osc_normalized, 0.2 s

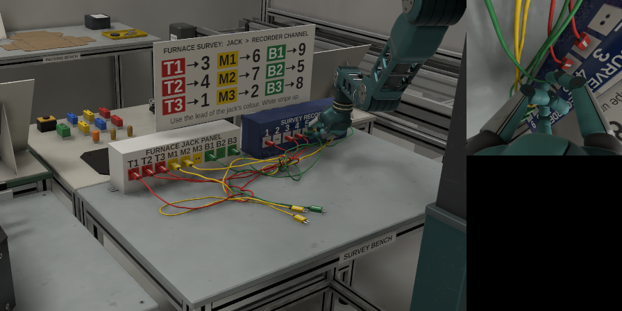R 611 -221 56, 69 1 -73, 73 1 69, 19, tips 0 30 106, 10 6 152, -10 6 152. Base. Camera -703 1017 730, 76 -53 -39, -56 -82 3

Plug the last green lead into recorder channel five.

[-0.101, 0.012, 0.051, 0.006, 0.006, -0.027, 0.53, 0.000, 0.000, 0.000, -0.037, -0.021, -0.016, 0.030, -0.016, -0.015, 0.002, 0.000, 0.002]
